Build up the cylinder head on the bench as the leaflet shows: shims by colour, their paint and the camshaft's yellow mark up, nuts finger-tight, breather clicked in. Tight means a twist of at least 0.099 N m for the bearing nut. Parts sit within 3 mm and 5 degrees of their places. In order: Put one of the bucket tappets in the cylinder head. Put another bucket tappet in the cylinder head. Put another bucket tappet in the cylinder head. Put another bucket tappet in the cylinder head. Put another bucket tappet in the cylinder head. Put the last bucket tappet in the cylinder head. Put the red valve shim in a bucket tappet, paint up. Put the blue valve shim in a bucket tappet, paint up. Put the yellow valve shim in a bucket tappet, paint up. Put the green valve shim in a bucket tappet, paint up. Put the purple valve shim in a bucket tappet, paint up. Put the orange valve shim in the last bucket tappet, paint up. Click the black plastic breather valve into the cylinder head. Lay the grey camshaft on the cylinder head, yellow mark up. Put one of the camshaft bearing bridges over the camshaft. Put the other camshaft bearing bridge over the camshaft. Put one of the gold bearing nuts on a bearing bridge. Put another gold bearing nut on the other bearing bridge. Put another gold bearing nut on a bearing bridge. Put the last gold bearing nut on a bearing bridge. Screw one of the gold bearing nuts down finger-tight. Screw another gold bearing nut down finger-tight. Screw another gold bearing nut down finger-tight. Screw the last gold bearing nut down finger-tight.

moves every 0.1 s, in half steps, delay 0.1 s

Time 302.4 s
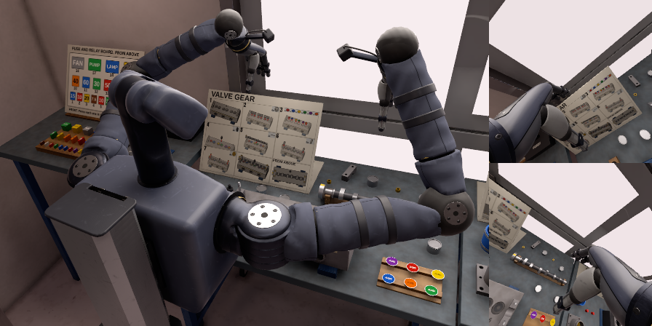C535 R575616459500600500548500588096t515488623i521606624m504606625r487607622l472604602e583629391 L502621532500600500452500412096t515512623i521394624m504394625r487393622l472396602e417607520

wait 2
Li501500500r500511501l500502501
Li502500500m501500500r500542494l502524507
Li502500500m502500500r502563467l506554496
Lr503550448l507560468
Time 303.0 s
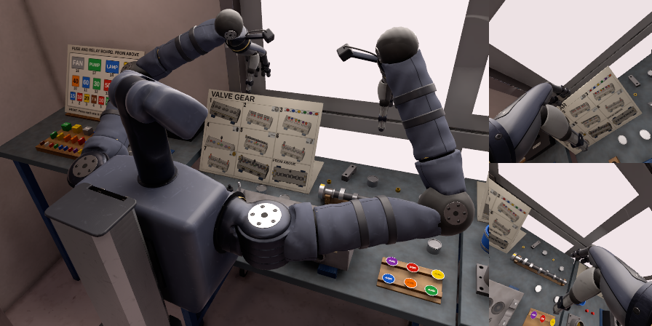C535 R575616459500600500548500588096t515488623i521606624m504606625r487607622l472604602e583629392 L502621532500600500452500412096t515512623i523395624m505394625r487424620l473412608e417607520

Ll505537455
Ll501510465
Ll500500486
Lr500499495l500499494
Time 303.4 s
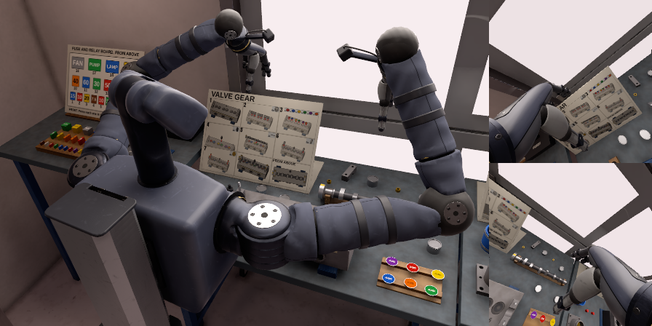C535 R575616459500600500548500588096t515488623i521606624m504606625r487607622l472604602e583629391 L502621532500600500452500412096t515512623i523394624m506394625r490461571l478462564e417607520

hold
Ri501500500r500489501l500498501 Lr500500498
Ri502500500m501500500r500458494l502476507 Lr500500499
Ri502500500m502500500r502437467l506446496
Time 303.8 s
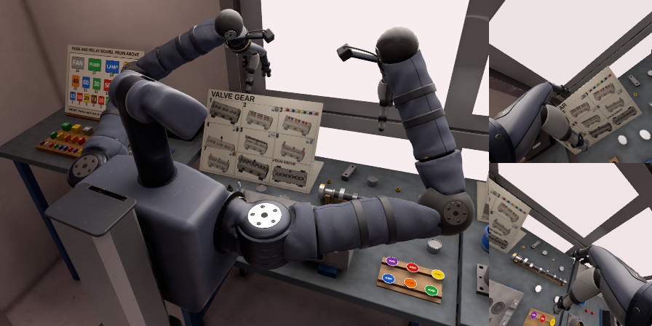C535 R575616459500600500548500588096t515488623i522605624m504606625r487599622l472602603e583629391 L502621532500600500452500412096t515512623i523394624m506394625r490460567l479461560e417607520

Rm502500500r503450448l507440468
Rl505463455
Rl501490465
Rl500500486
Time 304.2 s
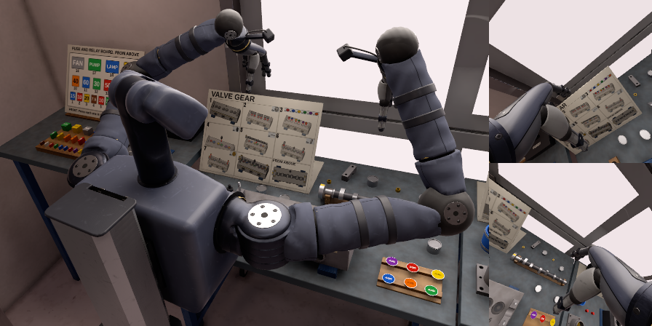C535 R575616459500600500548500588096t515488623i523606624m506606625r490539572l479538570e583629391 L502621532500600500452500412096t515512623i523394624m506394625r490460566l479461560e417607520

Rr500501495l500501494
B500500503
B500500510
B500500520
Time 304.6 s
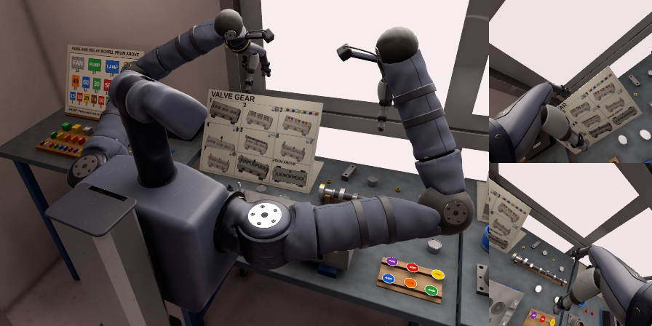C535 R575616460500600500548500588096t515488623i523606624m506606625r490540567l479539560e583629392 L501621532500600500452500412096t515512623i523394624m506394625r490460566l479461560e417607520

R498500503 L496500502 B500500531
B500500540
B500500549
B500500556
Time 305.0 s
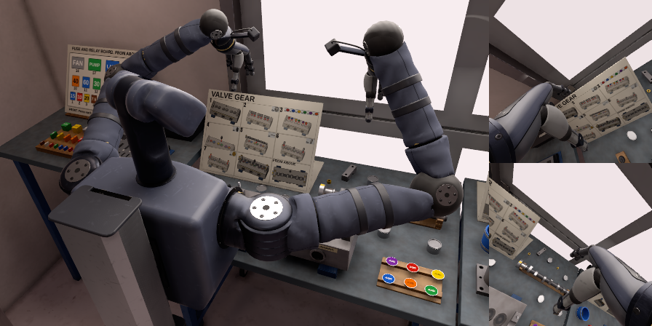C535 R568616473500600500539500592096t515488623i523606624m506606625r490540566l479539560e583629404 L488621538500600500461500408096t515512623i523394624m506394625r490460566l479461560e406607517

R497498500 L497500500 B500500563
B500500569
B500500574
R497500500 B500500577
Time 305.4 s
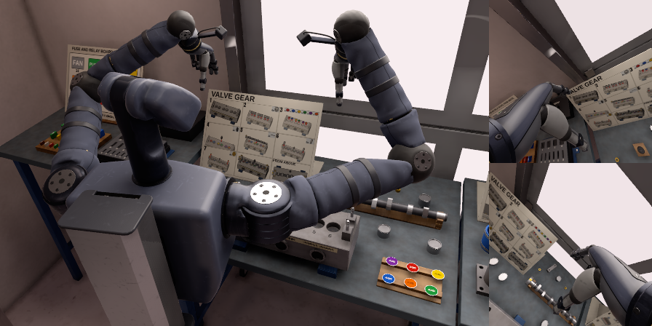C535 R552616496500600500520500598096t515488623i523606624m506606625r490540566l479539560e580629430 L460621544500600500480500402096t515512623i523394624m506394625r490460566l479461560e385607509

B500500579
B500500581
B500500581
B500500579
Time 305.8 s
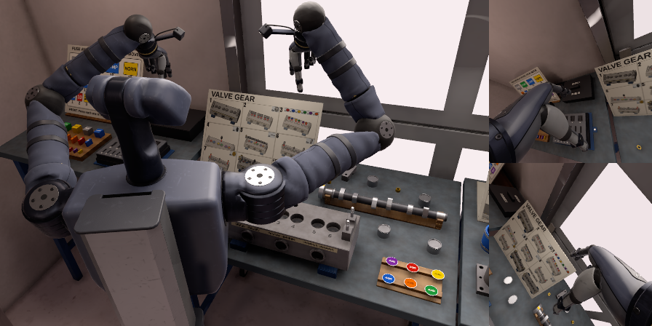C535 R526616520500600500496500600096t515488623i523606624m506606625r490540566l479539560e570629462 L425621544500600500504500400096t515512623i523394624m506394625r490460566l479461560e362607492

B500500576
B500500572
B500500567
B500500560
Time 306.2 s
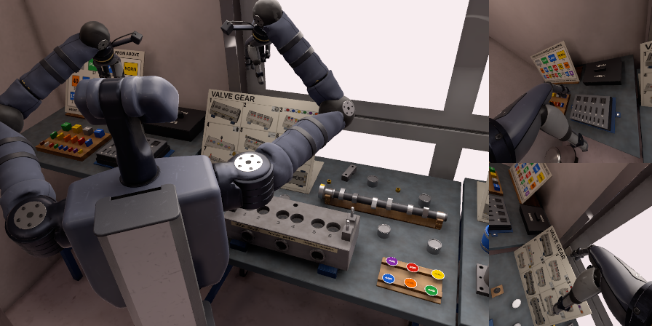C535 R497616535500600500474500596096t515488623i523606624m506606625r490540566l479539560e552629490 L394621537500600500527500404096t515512623i523394624m506394625r490460566l479461560e343607471

B500500553
B500500545
R503500500 L503498500 B500500536
B500500526
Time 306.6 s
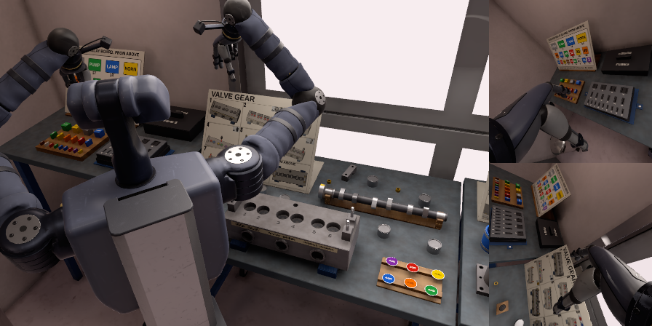C535 R476616542500600500459500591096t515488623i523606624m506606625r490540566l479539560e536629506 L374621527500600500541500409096t515512623i523394624m506394625r490460566l479461560e333607454

B500500516
R506500499 L504500501
B492500501
B478500499
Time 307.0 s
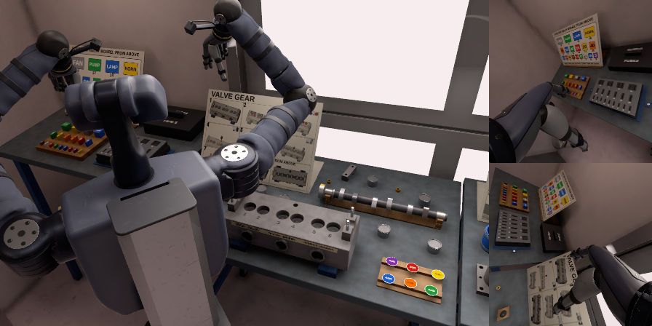C535 R471616543500600500455500590096t515488623i523606624m506606625r490540566l479539560e531629511 L369621525500600500545500411096t515512623i523394624m506394625r490460566l479461560e331607448

B463500499
B452500499
B445500500
B442500500
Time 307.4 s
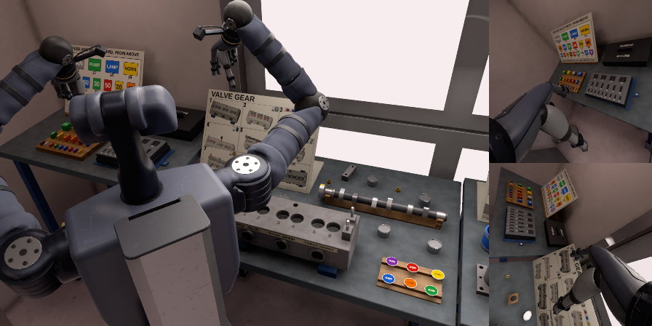C535 R479616528500600500456500590096t515488623i523606624m506606625r490540566l479539560e537629498 L377621509500600500545500410096t515512623i523394624m506394625r490460566l479461560e337607435

B445500499
B454500499
B466500500
B480500500
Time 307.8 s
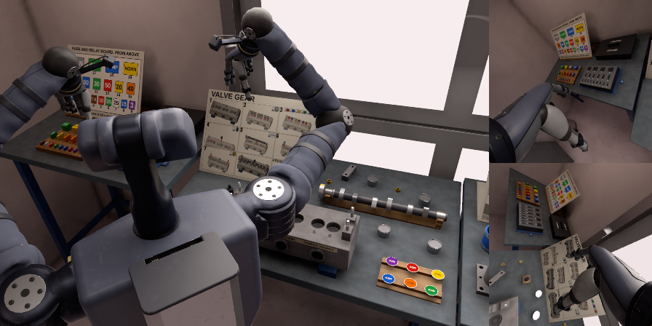C535 R489616507500600500456500590096t515488623i523606624m506606625r490540566l479539560e548630477 L387621489500600500544500410096t515512623i523394624m506394625r490460566l479461560e347607415

B493500498
B500500491
B501500481
B500500470
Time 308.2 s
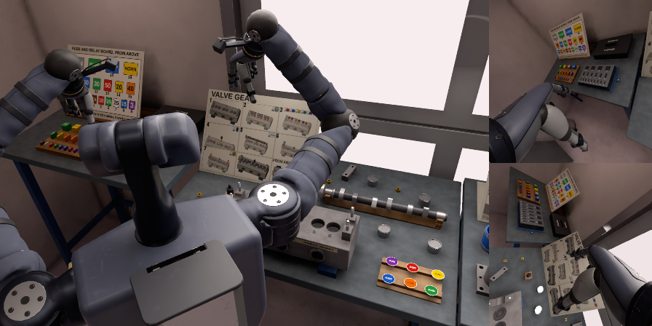C535 R492616505500600500457500590096t515488623i523606624m506606625r490540566l479539560e551630472 L390622488500600500543500410096t515512623i523394624m506394625r490460566l479461560e350607411

L508496496 B500500461
R505498496 B500500452
R503500500 B500500443
B500500436
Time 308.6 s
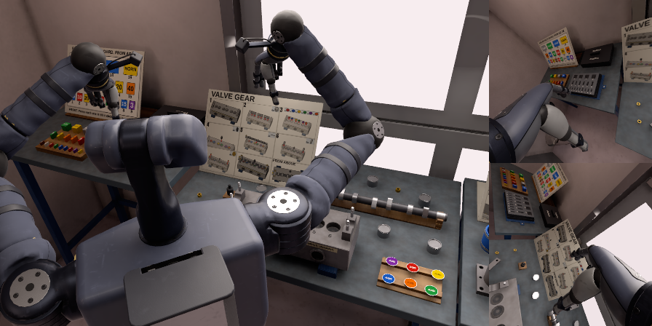C535 R510616499500600500469500595096t515488623i523606624m506606625r490540566l479539560e563629461 L407621496500600500531500405096t515512623i523394624m506394625r490460566l479461560e356607423

L502500501 B500500431
B500500426
B500500422
R501500498 B500500420
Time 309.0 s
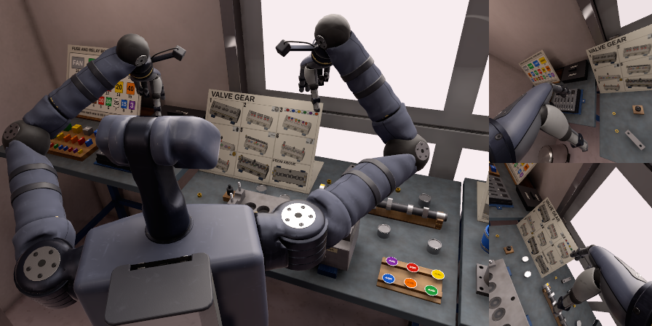C535 R538616486500600500490500599096t515488623i523606624m506606625r490540566l479539560e581630438 L437621505500600500510500401096t515512623i523394624m506394625r490460566l479461560e371607444

B500500420
B500500421
B500500423
B500500427
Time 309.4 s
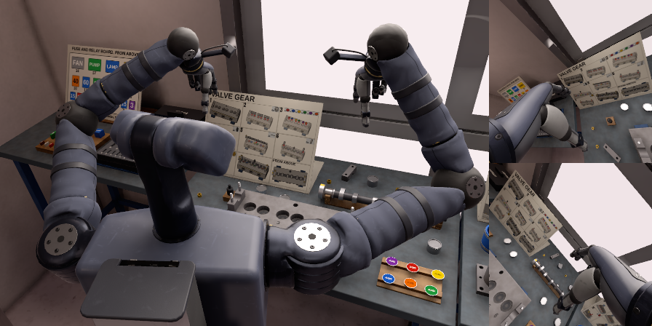C535 R565616464500600500514500599096t515488623i523606624m506606625r490540566l479539560e595630407 L471621507500600500486500401096t515512623i523394624m506394625r490460566l479461560e393607463

B500500432
B500500438
B500500445
R499498502 B500500454
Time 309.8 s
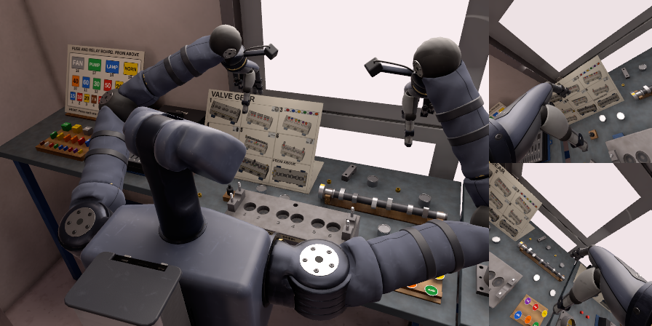C535 R583616441500600500534500594096t515488623i523606624m506606625r490540566l479539560e601630378 L500621502500600500467500406096t515512623i523394624m506394625r490460566l479461560e415607475

B500500463
B500500472
R496500502 L496500502 B500500483
R496500505 L494500501 B500500493
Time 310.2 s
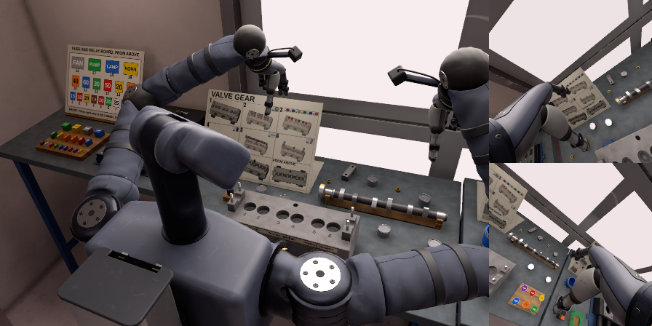C535 R591616428500600500543500590096t515488623i523606624m506606625r490540566l479539560e602630362 L514621497500600500457500410096t515512623i523394624m506394625r490460566l479461560e429607480

hold
hold
hold
hold
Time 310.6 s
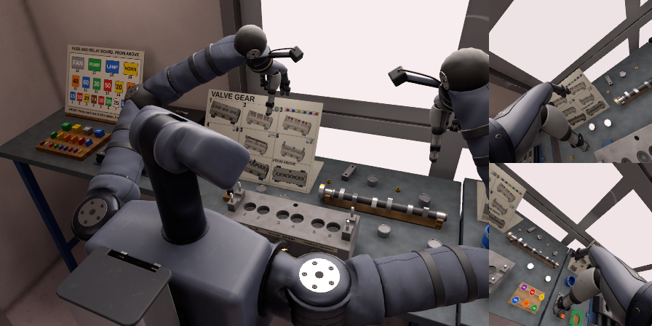C535 R591616428500600500544500590096t515488623i523606624m506606625r490540566l479539560e602629361 L514621497500600500456500410096t515512623i523394624m506394625r490460566l479461560e430607481

hold
L501500498498500499500
L504502495496500495500
L510506490492500491500e494502501
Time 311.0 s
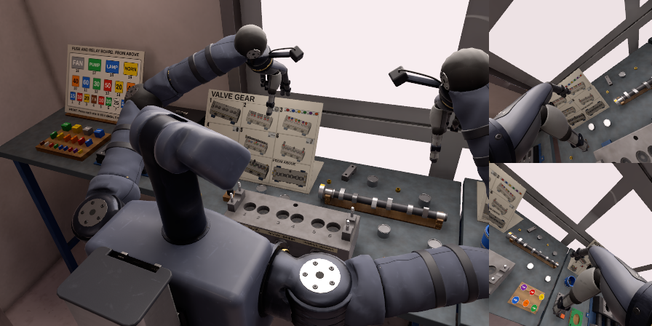C535 R591616428500600500544500590096t515488623i523606624m506606625r490540566l479539560e602629361 L514621497501600499457500410096t515512623i523394624m506394625r490460566l479461560e430607481

L515508484485500486500e490504503
L520506477480498480500e489506504
L526506470474498475500e486506505
L528506464469496471500e482506504
